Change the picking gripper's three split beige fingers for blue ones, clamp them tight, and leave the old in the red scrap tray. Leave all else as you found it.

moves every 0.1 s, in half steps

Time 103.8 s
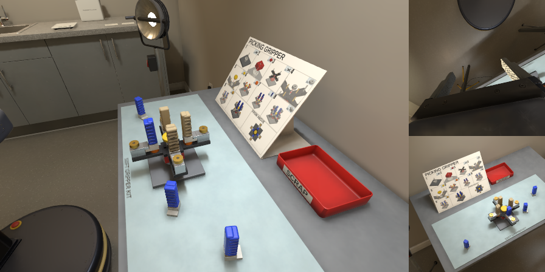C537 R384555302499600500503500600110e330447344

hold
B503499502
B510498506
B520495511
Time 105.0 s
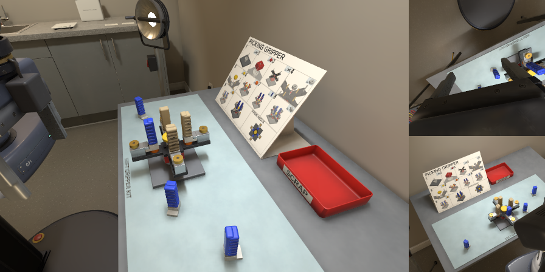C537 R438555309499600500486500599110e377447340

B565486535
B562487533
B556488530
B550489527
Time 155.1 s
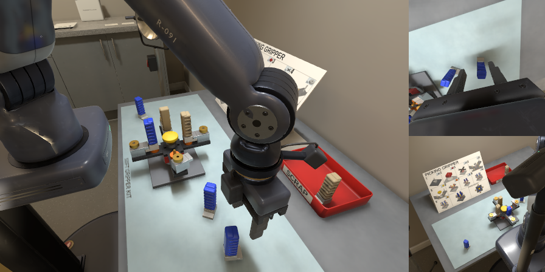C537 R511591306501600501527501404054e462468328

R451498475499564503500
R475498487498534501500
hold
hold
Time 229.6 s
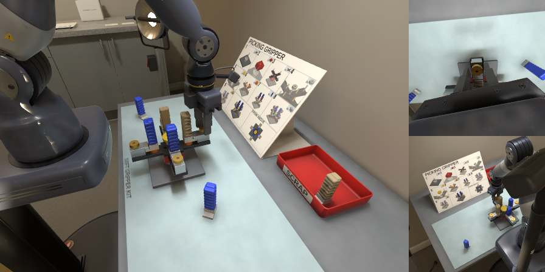C537 R494590376500600500551500414034e452459365

hold
hold
hold
hold
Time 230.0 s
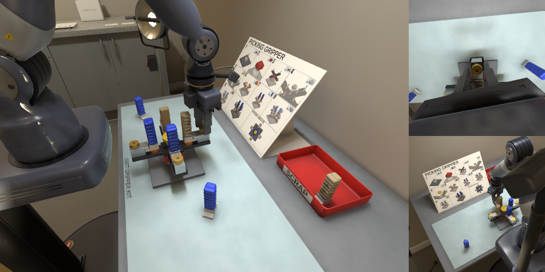C537 R494590376500600500552500414034e452459365

hold
hold
hold
R499500498500492500500
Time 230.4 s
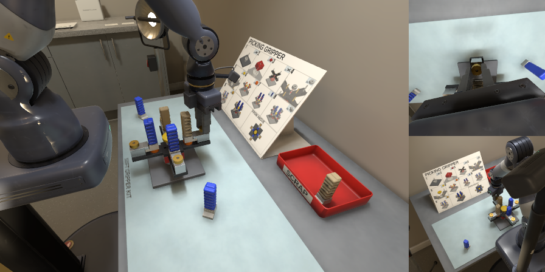C537 R494590376500600500552500415022e452459365

R499500498500454500500
R499500498500414500500
R500500500499396498500
R498500501499392498500
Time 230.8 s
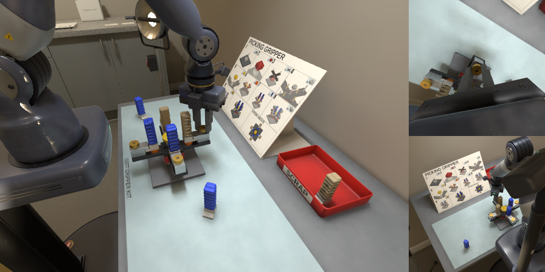C537 R494590376500600500593500462022e452459365

R498500501500390500500
R498500501500392500500
R497500499500392500500
R497500499500392500500
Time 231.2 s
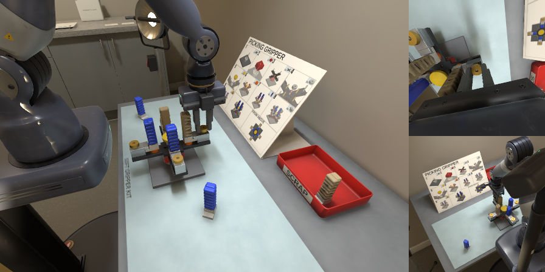C537 R494590376500600500591500542022e452459365

R497500499500390500500
R497500499500392500500
R497500499500392500500
R497500499500390500500
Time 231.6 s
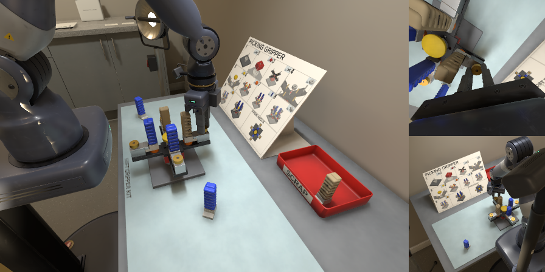C537 R494590376500600500531500595022e452459365

R497500499502392499500
R497500499501390497500
R497500499499390498500
R497500499500390500500
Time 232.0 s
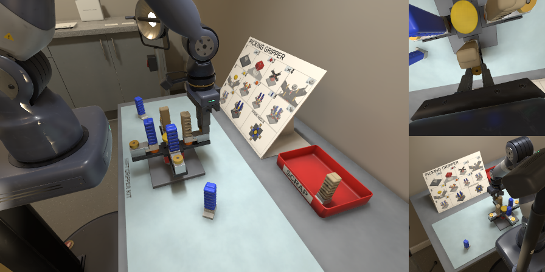C537 R494590376500600500451500587022e452459365

R497500499500390500500
R497500499499392498500
R497500499499390498500
R497500497499390498500
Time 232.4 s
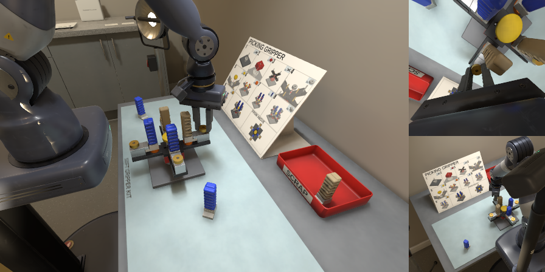C537 R494590376500600501403500524022e452459364

R497500497497392499500
R498500496497390499500
R499500498499390498500
R499500498499392498500
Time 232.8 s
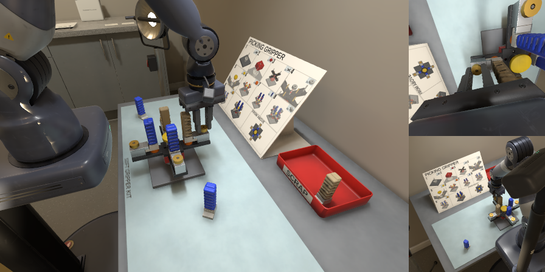C537 R494590376500600500416500445022e452459364

R499500498499392498500
R499500498499390498500
R499500498499390498500
R499500498499398498500
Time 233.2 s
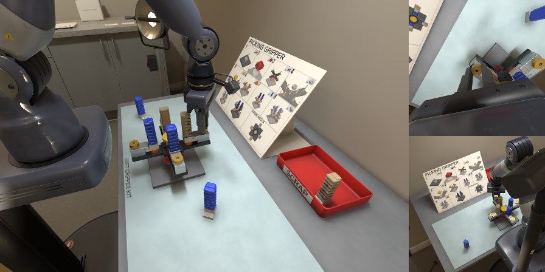C537 R494590376500600500483500402022e452459364

R499500498499436498500
R499500498500476500500
hold
hold
R499500498500500500511
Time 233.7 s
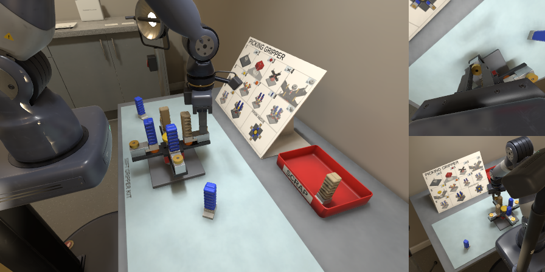C537 R494590376500600500502500400022e452459365

hold
hold
hold
R500498500500508500500
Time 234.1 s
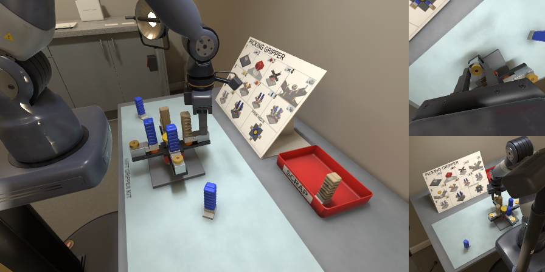C537 R494590376500600500502500400033e452459364

R500498500500546500500
R499500498502586499500
R499500498502606499500
R497498499500610500500
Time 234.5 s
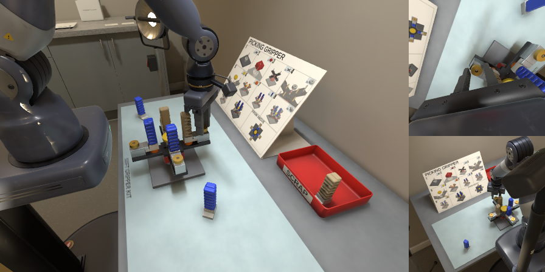C537 R494590376500600501450501413033e452459364

R498498501500608500500
R500500500501610502500
R499500498501608502500
R499500498500608500500
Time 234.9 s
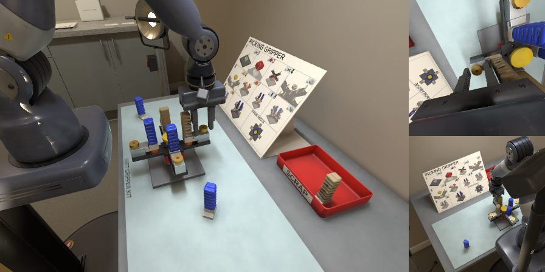C537 R494590376500600500403500477033e452459364

R497498499500610500500
R499498498501610502500
R499500498501608502500
R500500500500608500500
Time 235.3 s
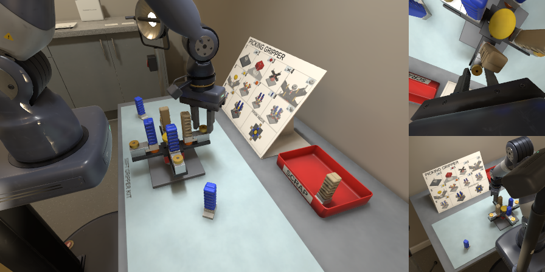C537 R494590376500600500417500556033e452459364

R498498501500608500500
R497498499500608500500
R499500498500608500500
R500500500502610499500
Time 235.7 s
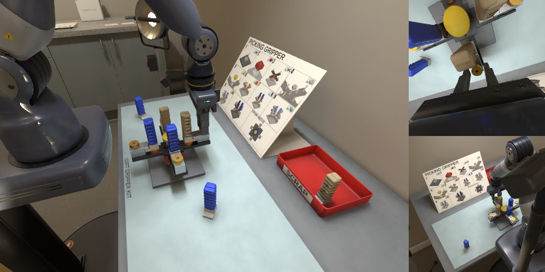C537 R494590376500600500485500599033e452459365

R500500500503610501500
R499498498501608502500
R499498498500610500500
R499500498500608500500
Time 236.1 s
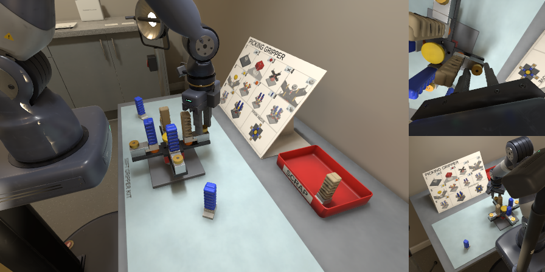C537 R494590376500600500554500584033e452459365

R499500498500610500500
R499500498500608500500
R498498501502608499500
R498498501502608499500
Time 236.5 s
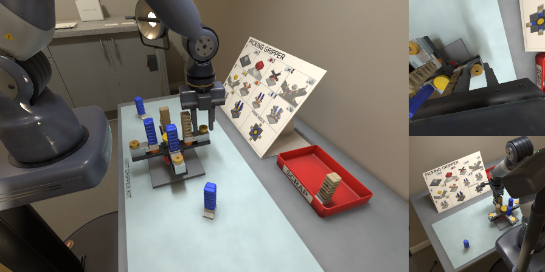C537 R494590376500600500598500518033e452459365

R499498498501610502500
R499500498501610502500
R499500498500608500500
R499500498500600500500
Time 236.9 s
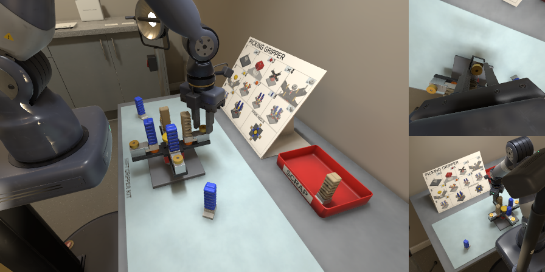C537 R494590376500600500580501440033e452459364

R500498500500564500500
hold
hold
R499500498500500500467
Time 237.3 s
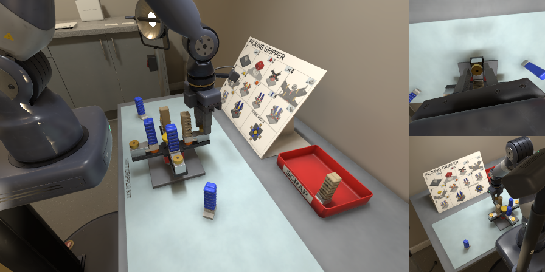C537 R494590376500600500552500414033e452459364

hold
hold
hold
R497500499500492500500
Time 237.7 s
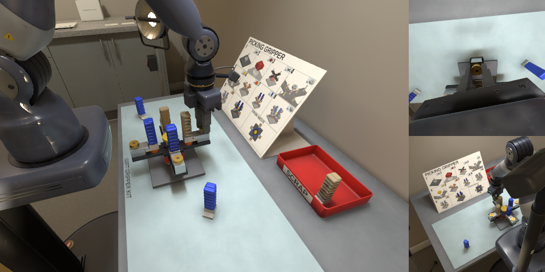C537 R494590376500600500551500414024e452459364

R497500499500454500500
R497498499500412500500
R497498499500394500500
R497500499499390498500
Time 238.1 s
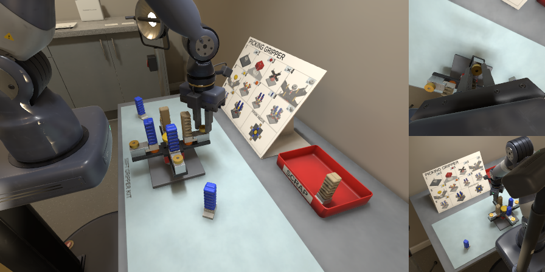C537 R494590376500600500589500453024e452459364

R497500499499388498500
R497498499500388500500
R497498499500388500500
R497498499500390500500
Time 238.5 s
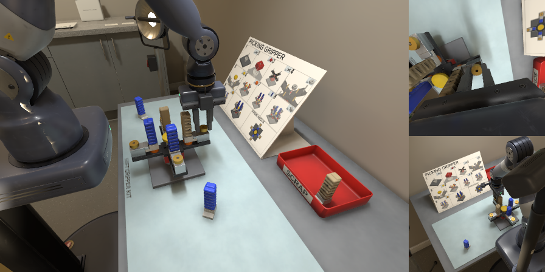C537 R494590376500600500594500535024e452459364

R497498499500390500500
R497498499499392498500
R497498499499388498500
R497498499500390500500
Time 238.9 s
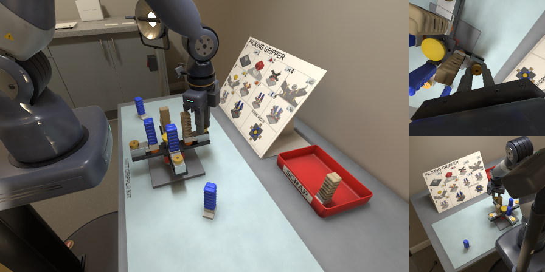C537 R494590376500600500537500593024e452459365

R497498499500390500500
R499498498500398500500
R499500498500436500500
R497500499500476500500
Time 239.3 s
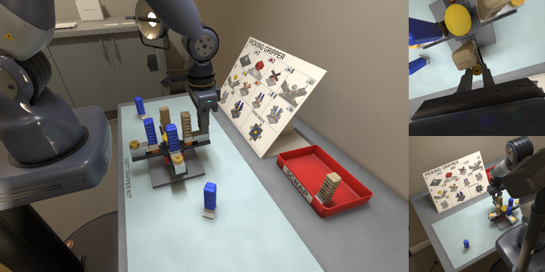C537 R494590376500600500470500595024e452459364

hold
hold
R499498498500500500510
hold
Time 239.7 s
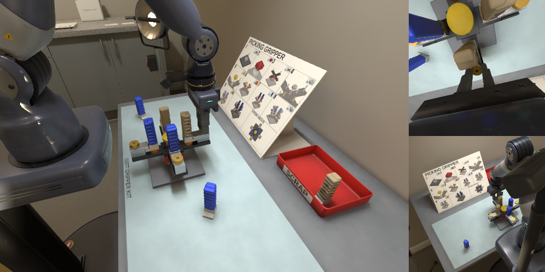C537 R494590376500600500468500595024e452459364

hold
hold
R500502500
R498508501
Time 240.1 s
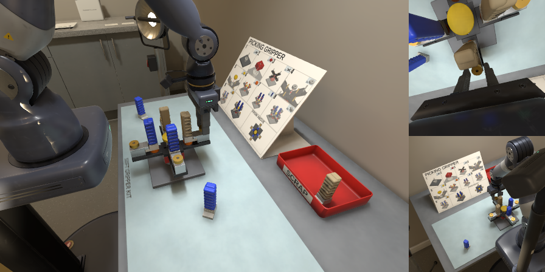C537 R494590376500600500468500595034e452459364

R497514499
R499518498
R499518498
hold
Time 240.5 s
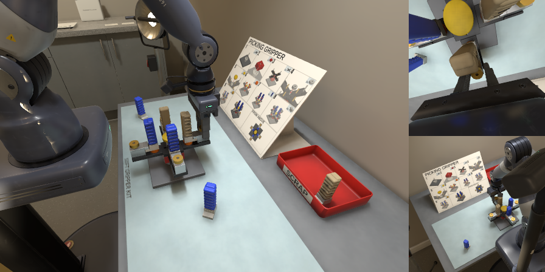C537 R494594376500600500468500595034e455461365

hold
hold
hold
R502500499
hold
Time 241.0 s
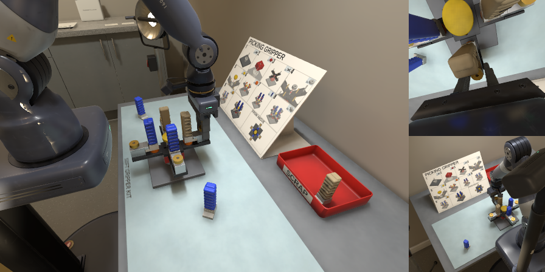C537 R494594376500600500468500595034e455461365

hold
hold
R500498500500500500466
hold
hold
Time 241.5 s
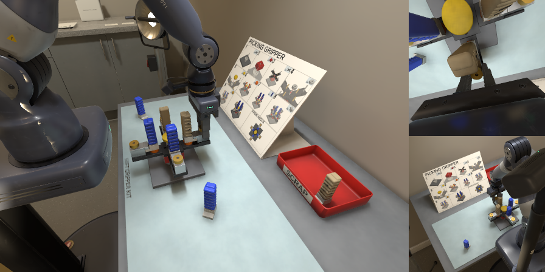C537 R494594376500600500468500595026e455461365

hold
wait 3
R499494498
R499492498
R497492499
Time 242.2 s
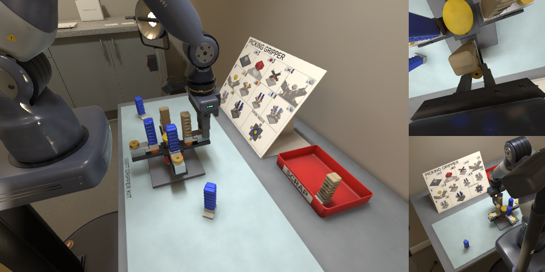C537 R494593376500600500468500595026e455461365

hold
hold
R499498498
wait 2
R500482500
